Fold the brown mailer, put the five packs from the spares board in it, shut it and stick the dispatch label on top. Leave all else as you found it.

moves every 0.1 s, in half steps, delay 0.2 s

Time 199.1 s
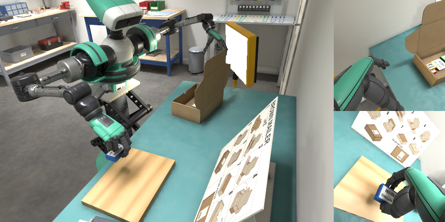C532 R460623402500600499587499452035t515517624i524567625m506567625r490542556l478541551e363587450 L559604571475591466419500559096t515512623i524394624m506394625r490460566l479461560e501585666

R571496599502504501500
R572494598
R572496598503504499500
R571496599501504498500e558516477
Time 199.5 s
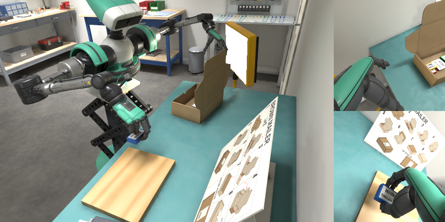C532 R474622422500600500586500449035t515517624i524567625m506567625r490542556l478541551e369590447 L559604571475591466419500559096t515512623i524394624m506394625r490460566l479461560e501585666

R569496599501504498500
R569494599500504500500
R569496599502504501500
R571496599502504501500
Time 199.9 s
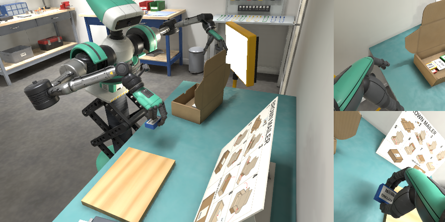C532 R486621439500600500585500447035t515517624i524567625m506567625r490542556l478541551e382594442 L559604571475591466419500558096t515512623i524394624m506394625r490460566l479461560e501585666

R571496599
R571496599500504500500
R569496599e611504510
R569500599500504500500e611500519
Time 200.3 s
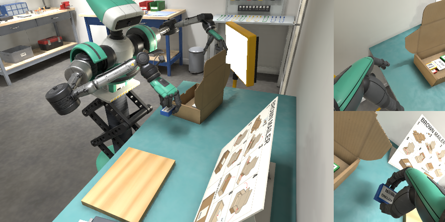C532 R500621459500600500583500445035t515517624i524567625m506567625r490542556l478541551e404598441 L559604571475591466419500558096t515512623i524394624m506394625r490460566l479461560e501585666

R569504599e608500526
R570514597501502498500e605506534
R569522594e598508541
R563532587e589510546
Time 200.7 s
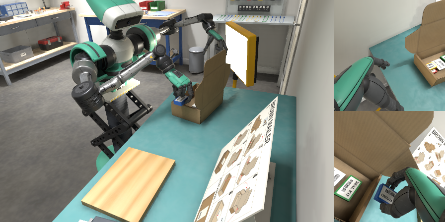C532 R514622479500600500582500443035t515517624i524567625m506567625r490542556l478541551e426598446 L559604571475591466419500559096t515512623i524394624m506394625r490460566l479461560e501585666

R546560567500500500500e557522535
R527588540e527536522
R513592516e502540510
R503574503e494532504
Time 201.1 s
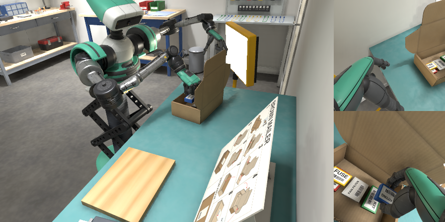C532 R524635493500600500582500442035t515517624i524567625m506567625r490542556l478541551e438602453 L559604571475591466419500559096t515512623i524394624m506394625r490460566l479461560e501585666

R498546499
R498522499
R500506500
hold
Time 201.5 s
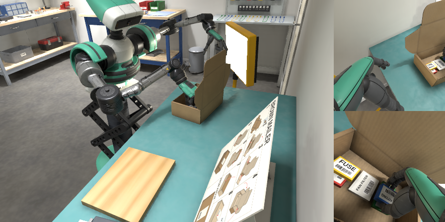C532 R524644493500600500582500442035t515517624i524567625m506567625r490542556l478541551e437607453 L559604571475591466419500559096t515512623i524394624m506394625r490460566l479461560e501585666

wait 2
Rt500510499i500496499m500495499
Rt500499500i500499500m500499500
Ri500501500m500501500
Rt500499500i500502500m500502500
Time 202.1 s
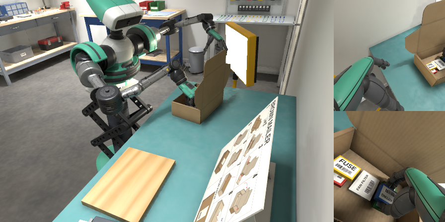C532 R524644493500600500582500442036t515517624i524567625m506567626r490542556l478541551e437607453 L559604571475591466419500558096t515512623i524394624m506394625r490460566l479461560e501585666

Rt500499500i500503500m500503500
Rt500498500i500503500m500503500
Rt500497500i500507500m500508500r500499504l500499502
Rt500499500l500498505
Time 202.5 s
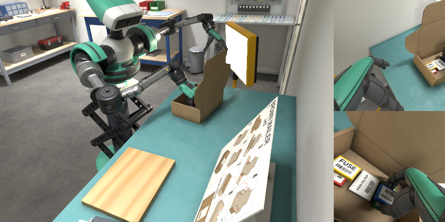C532 R524644493500600500582500442042t515514625i524570625m506571626r490542556l478541551e437607453 L559604571475591466419500559096t515512623i524394624m506394625r490460566l479461560e501585666

Rt500502500m500504499r500497504l500499504
Rt500504500i500502500r500499505
Rl500500502
Rr500501503
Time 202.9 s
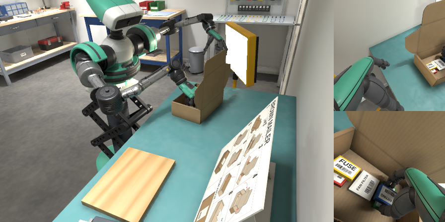C532 R524644493500600500582500442047t515514625i524576625m506577625r490539562l478540556e437607453 L559604571475591466419500559096t515512623i524394624m506394625r490460566l479461560e501585666

R500474500r500500502
R499430502r500500502l501500502
R486400492503502499500
R462404477506502496500e470464474
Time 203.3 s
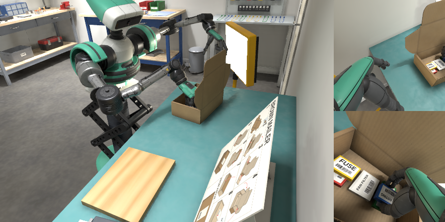C532 R524638493500600500582500442046t515516625i524577625m506577625r490540565l478540558e438605453 L559604571475591466419500559096t515512623i524394624m506394625r490460566l479461560e501585666

R436422460510500491500l500499501e433474459
R418436448514498488500e403484452
R408444440517500490500
R405448436517500490500
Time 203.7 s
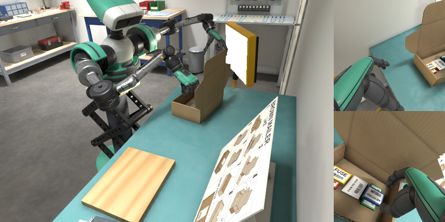C532 R514622487506600506582499442046t515516625i524577625m506577625r490540566l479539559e427600446 L559604571475591465419500559096t515512623i524394624m506394625r490460566l479461560e501585666

R407452432518500488500
R407462426519498486500
R408470420521498487500
R408472415521500487500
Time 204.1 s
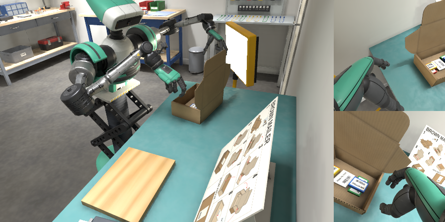C532 R496612474514597518581499442046t515516625i524577625m506577625r490540566l478539559e399598441 L559604571475591465419500559096t515512623i524394624m506394625r490460566l479461560e501585666

R412472420519500486500
R420474427518500488500
R440480446513500490500
R470488472
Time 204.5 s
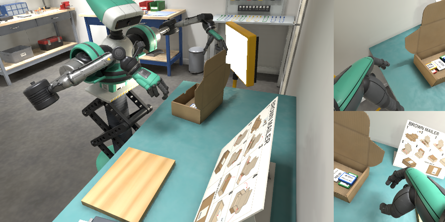C532 R479607459523592531582499442046t515516625i524577625m506577625r490540566l478539559e367588448 L559604571475591465419500559096t515512623i524394624m506394625r490460566l479461560e501585666

R492498492503500499500
hold
hold
hold
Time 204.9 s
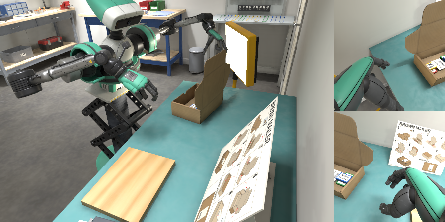C532 R476606455525591534581499442046t515516625i524577625m506577625r490540566l478539559e361585451 L559604571475591465419500558096t515512623i524394624m506394625r490460566l479461560e501585666

hold
hold
R499500502
hold
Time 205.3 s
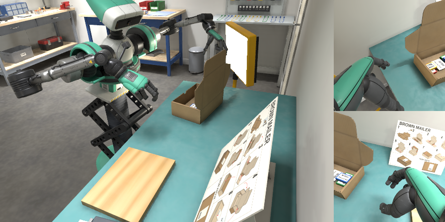C532 R476606455525591534581500442046t515516625i524577625m506577625r490540566l478539559e361585451 L559604571475591466419500559096t515512623i524394624m506394625r490460566l479461560e501585666

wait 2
B498502498
R500500500 B492510494
B483520488
B476528484
B474530482
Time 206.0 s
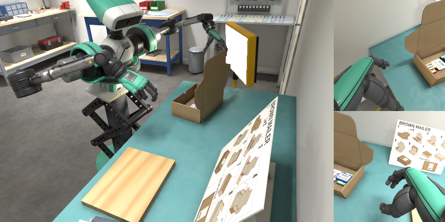C532 R473607458525590534580500441046t515516625i524577625m506577625r490540566l478539559e358585457 L558604572475591467420500560096t515512623i524394624m506394625r490460566l479461560e502585670

B476528484
B482522487
B490512493
hold
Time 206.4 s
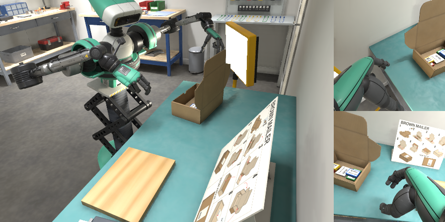C532 R466605471527591532578499437046t515516625i524577625m506577625r490540566l478539559e351585474 L556604582474590467422501563096t515512623i524394624m506394625r490460566l479461560e504585680

hold
hold
hold
hold
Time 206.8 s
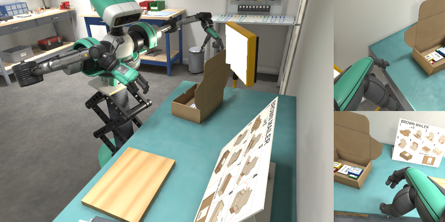C532 R466606471527591533577500437046t515516625i524577625m506577625r490540566l478539559e350585475 L556604581473591467423500564096t515512623i524394624m506394625r490460566l479461560e504585681

hold
hold
hold
hold
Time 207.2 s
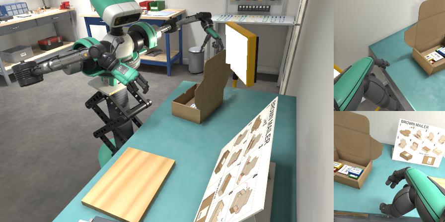C532 R466606472527591532577500437046t515516625i524577625m506577625r490540566l478539559e351585475 L556604582473591467423500564096t515512623i524394624m506394625r490460566l479461560e504585681

hold
R521500491506500496500t500505500i500496500m500496500 L510500482494500504500t500491501i500504501m500504500e530568476
R543500479510498491500i500495500 L519500460490498509500t500485501i500510501m500510500e552612448
R560504471513498490500t500505500i500495500m500496500 L528504444486498512500t500484501i500512501m500512500e557610431
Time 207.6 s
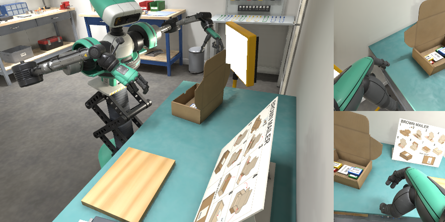C532 R466605472528590533577499437044t515517625i524576625m506576625r490540566l478539559e352585474 L556604581473590466423501564096t515510623i523395625m506395625r490460566l479461560e506588680

R560502471513498490500i500499500m500499500 L529502443487498510500t500487500i500512500m500512500e542572437
R555502473513498490500t500508498i499497499m500497499r500500499l501500499 L523502447487498510500t500486500i500511500m500512500
R552500474514498488500t500501500i500499500m500499500r500501500l501500500 L520500448487498510500t500486500i500511500m500512500
R555500473514498488500t500506499i499496500m500497500r500501499l500500499 L522502448487498510500t500486500i500511500m500512500
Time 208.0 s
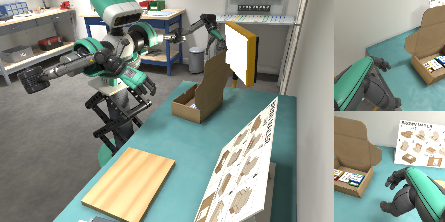C532 R479606466533585542579500438034t515523624i524571625m506572625r490540566l479539559e362591468 L562604570467584458422500563065t515491624i523411626m506410625r490460566l479461560e516606667

R557502474513498490500t500498501i500500501m500500501r500500501l500500501 L524502447487496510500i500511500m500512500
R557502472513500490500 L524502447485496509500t500498500i500511500m500512500
R557502474511500489500 L524502447485496509500t500499500i500505500m500505500
R555500473512500488500 L522504448487498510500t500501500i500501500
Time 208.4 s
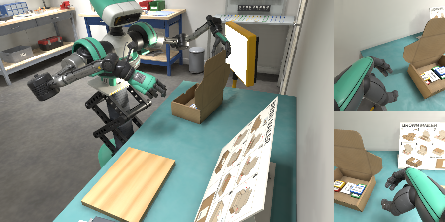C532 R488606462537579550580501440030t515526624i523569626m506570625r490540566l479539559e373597465 L565605561462579451421500561039t515478624i523424626m506424625r490460566l479461560e520611656

R556500476514498488500 L524502449487498510500t501491498i500504499m500504498r500500499l500500499
R557502474514498488500 L524502447487498510500t500499500i500503500m500502500r500499500l500501500
R557502474513498490500 L524502447485496509500t500495499i500504499m500503499r500500499
R555502473513500490500 L524502447485496509500t501487497i499508498m500507498r500500497l501500498
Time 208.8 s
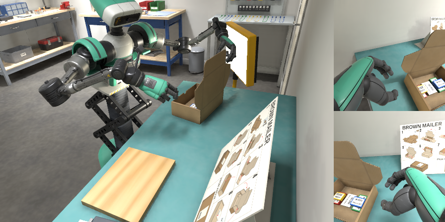C532 R502606457542570558581501441032t515524625i523570626m506571625r490540567l479539560e384603463 L571605549457570443420500560028t516474623i523430625m506430624r490460566l478461559e523614646

R554502475513500490500 L522504448487496510500t500502500i500499500m500500501r500500501l501500500
R556502476514500488500 L522502448487498510500t499506501
R556502480511498489500e557508504 L518502447487498510500t499509502r500500502l500500501
R552500507508500492500 L497502445491498507500m500498500
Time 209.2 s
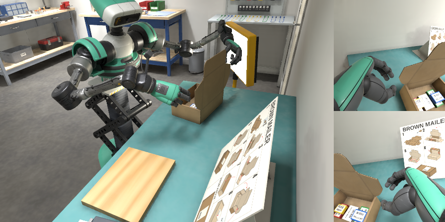C532 R512606452545562564581501442032t515524625i523570626m506571625r490540567l479539560e396606463 L575605539454563437419500559022t516470623i523433625m506433625r490460565l479461559e525616636

R547500537 L474500443
R539498556 L460496446
R531496550 L465496455
R520498530 L478498471
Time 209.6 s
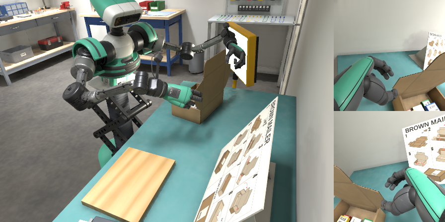C532 R523606457548557567581500442032t515524625i523570626m506571625r490540567l479539560e403607464 L572605526452557434419500558032t515477624i523430625m506430625r490460566l479461559e525618630

hold
hold
hold
R497498501
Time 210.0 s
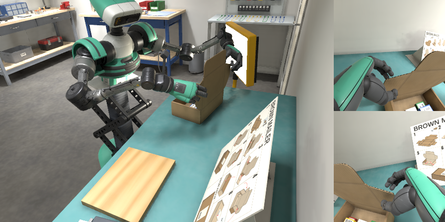C532 R526606461548557567581500442032t515524625i523570626m506571625r490540567l479539560e405607464 L570605523452558434419500558032t515477624i523430625m506430625r490460566l479461559e525618628

hold
Rt500504500i500496500m500497500 Lt500497500i500502500m500503500
Rt500506500i500494500m500495500 Lt500495500i500504500m500505500
Ri500493500m500495500 Li500504500m500505500
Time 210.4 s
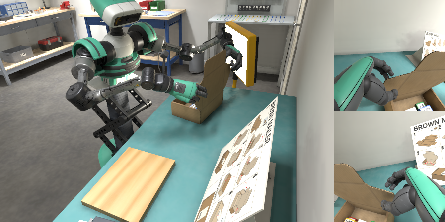C532 R525606461548557566581500442031t515524625i523569626m506570625r490540567l479539560e405607464 L570605523452558434419500558031t515476624i523430625m506430625r490460566l479461559e525618628

Rt500505500i500493500m500495500 Lt500496500i500504500m500505500
Rt500505500i500493500m500495500 Lt500497500i500504500m500505500
Rt500505500i500493500m500495500 Lt500497500i500504500m500505500
Rt500505500i500493500m500495500 Lt500497500i500504500m500505500
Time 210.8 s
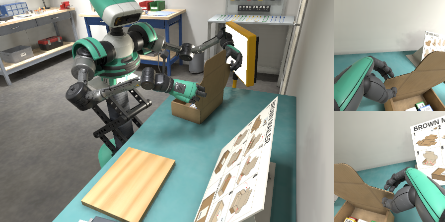C532 R525606461548557566581500442016t515531625i524560626m506563625r490540567l479539560e405607464 L570605523452558434419500558019t515471624i523435625m506437625r490460566l479461559e525618628

Rt500505500i500493500m500495500 Lt500496500i500504500m500505500
Rt500505500i500494499m500495500 Lt500496500i500504500m500505500
Rt500506500m500494500 Lt500496500i500505500m500505500
Rt500500499m500494500 Lt500496500i500505500m500505500
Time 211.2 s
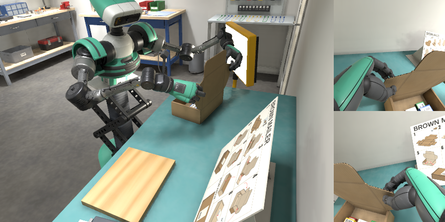C532 R525606461548557566581500442003t515537625i524552626m506556626r490540567l479539560e405607464 L570605523452558434419500558008t515466624i523441625m506444626r490460566l479461559e525618628

Rt500504499i499497499m500499499 Lt500496500i500505500m500501500
Rt501510497i498494498m500498498r500500498l500500499 Lt500496500i500505500
Rt501517495i498492497m499496497r500500497l501500497 Lt500496500i500505500
Rt502520493i497489496m499494497r500500497 Lt500498499i500502499m500503499
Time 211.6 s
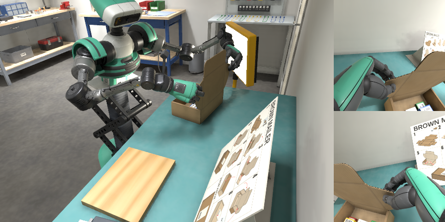C532 R525606461548557566581500442000t515538625i524552626m506553625r490540566l479539559e405607464 L570605523452558434419500558001t515462625i524446626m506445626r490460566l479461559e525618628

Rt502518493r500500497l501500497 Lt501492497i499504498m500506498r500500498l500499499
Rm500493496r500500497l501500497 L498500499t501485494i498507496m499508496r500500497l501500497
Rr500500497 Lt502483493m499507496r500500497l501500497
Rr500500497l500500498 Li498508497m499508496r500500497l501500497
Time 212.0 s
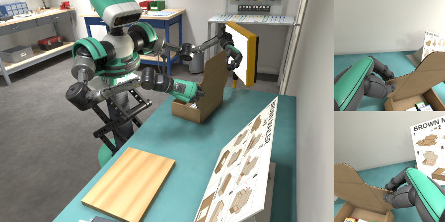C532 R525606461548557567581500442000t515540625i524552626m506553624r490540562l480539555e405607464 L570605523452558434419500558000t515461624i524447625m506448625r490460564l479461558e525618628

Rm499494497r500500497l500500498 Lt502484494r500500497
Lr500500497l500500498
Rr500501498l500501498 Lr500500497l500500498
hold
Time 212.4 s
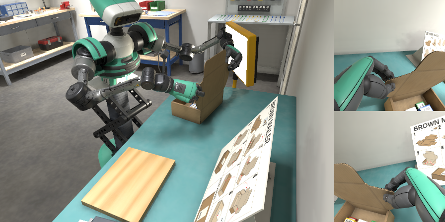C532 R525606461548557567581500442000t515539625i524552626m506553624r491540558l479539553e405607464 L570605523452558433419500558000t515461624i524447625m505448625r490460560l479461554e525618628

Lr500499497l500499498
Ri497488495r499501499l500501499
hold
R498500499500502500500 L499500502500498500500r499499499l500499499
R491500505500516500500r500501499l500501499 L491500505500484500500
R486502513500530500500 L483502510500468500500
R479500519500540500500 L475502513500460500500r500499499l500499499e491506557
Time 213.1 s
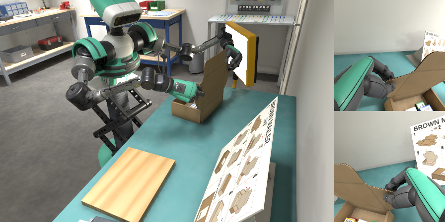C532 R525606461550557565579500439000t515539625i523552626m506553624r490541557l478541551e403607464 L569605523455557432417500555000t515461624i524447625m505448625r490458557l478459552e525619629

R480502522500540500500 L473502512500458500500
R485502524500540500500 L473502508500458500500
R489502526501540498500 L472502504499458502500
R490502528501542498500i498490496m500491496r500501500e496500500 L471502503499460502500
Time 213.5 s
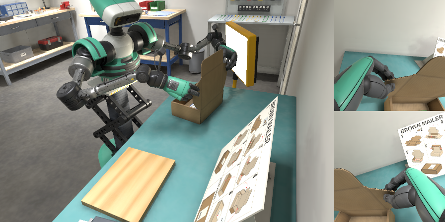C532 R522607463564558550562500421000t514540624i523551626m506554625r490542556l478542550e394606463 L566606525474558423405501533000t514460624i524448625m506446626r490458556l478458551e523620639

R490502533503542499500 L470502500499460502500
R493502536502540501500 L467502497499458502500m500511494r500499500
R495504542502540501500 L461504494499458502500
R495508548502540501500 L453506493502458501500
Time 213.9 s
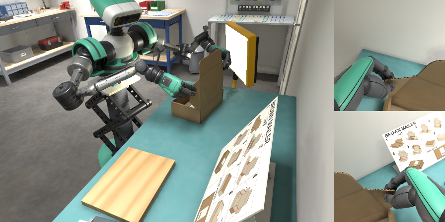C532 R519607467577558526532500405000t514541624i524551626m506555625r490543556l478542550e394606463 L562606526500557418400500500000t514460623i524448625m506446626r490458556l478458551e522622639

R494512556503540499500 L447510491502460501500t503486495m499509496
R497516564500540500500t502516495i496488495 L443514487501460503500
R500524567500538500500e581518519 L439522485499462502500
R492536564502528501500 L439534491501472503500
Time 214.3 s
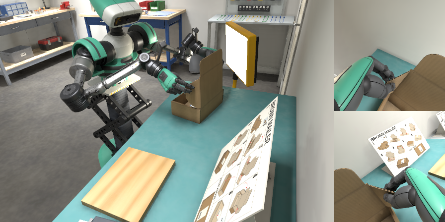C532 R517608473582557506508500400000t515540624i524553626m506553625r490543556l478542550e404610465 L555607526521557421403501475000t516461624i524446626m506448625r490457556l478458551e522626629

R485550557t501517493i498486495m499494497 L442548499502488501500e489520485
R479564545502498505500 L451560508503502503500t499485494i497513495e487522521
R479574535502490505500t501518493i497484495 L462570512503510503500e483522545
R482578523502486505500 L473574512503514503500e481522555
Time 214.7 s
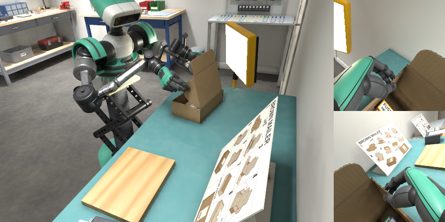C532 R512614484583555490489499401001t517540625i526558628m506554625r490543556l478542550e409614467 L543614528536556425410501457002t518461624i525441627m506446626r490457556l478458551e519630625

R487576516502484505500 L481572509503516503500e484516554
R495552511 L488548503m500508496
Ri495482494m500494497 L493522497
L497508492
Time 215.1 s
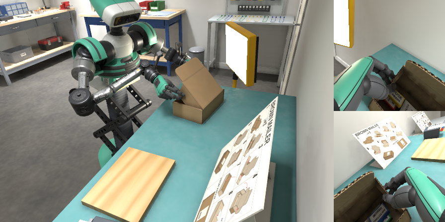C532 R508625486583555495494499400003t516539625i526559628m505554625r490543556l478542550e401617467 L540625531532556423407501462004t516463624i525442627m506447625r490457556l478458551e516633635

L497506492
R507510505
R510500502506494511500t500516494m500495498 L502496490507506509500t500485495i496514495m499506497
R515480495515494521500t500514495i495483494m500496498 L509476489514506519500t499487496i496513495m499505498
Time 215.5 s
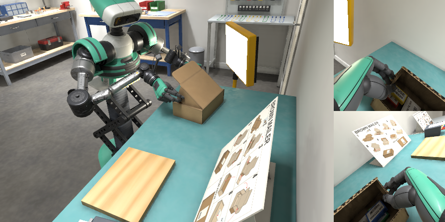C532 R507626486583555495494499400003t516539625i526559628m506554625r490543556l478542550e401617467 L540626531532556423407501462004t516463624i526442627m507447626r490457556l478458551e516633635

R519466491520494526500t500513495i495484494m500497498 L514462487518506525500t500489497m499504498
R517464490520494526500t500512496i495485495m500498499 L514462487518506525500i497512496
R512474497514494519500m500499499 L511472489514506519500t500490497m500503499
Rt501512497i496486496 Li498510496m500502499
